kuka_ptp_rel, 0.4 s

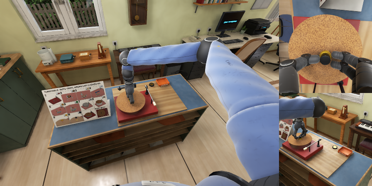R joints 87 21 -101 97 -79 -4 157, 742 -11 984, 0 -1 -100, 99 15 0, 30, tips 0 -27 158, 15 26 160, -15 25 160. Torso joints 860. Base. Head -7 46. Camera 139 -14 1677, 69 -8 -72, -12 -99 0

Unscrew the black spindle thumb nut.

PTP_REL {A1 0.59, A2 -0.20, A3 -1.04, A4 0.01, A5 0.82, A6 0.48, A7 -7.33}
GRIP(25.0)
SET_thumb({thumb_x 0.0, thumb_y -3.3, thumb_z -0.1})
SET_index({index_x 0.0, index_y -6.9, index_z 0.0})
SET_middle({middle_x 0.0, middle_y -6.9, middle_z 0.0})
